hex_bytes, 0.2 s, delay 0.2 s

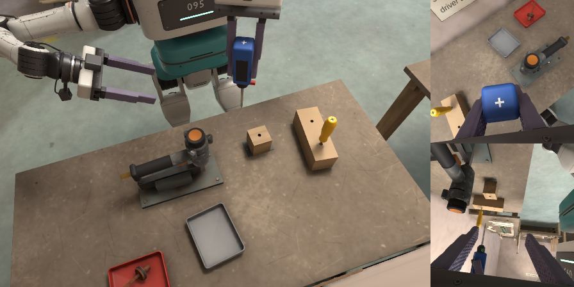R -202 565 513, 87 47 12, -13 0 99, 88. L 32 490 475, -8 91 -40, -98 0 19, 42. Camera 854, -5 86 50, 100 6 0

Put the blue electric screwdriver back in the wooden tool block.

8008008008008008004F86675AE89E87E8016EAC05
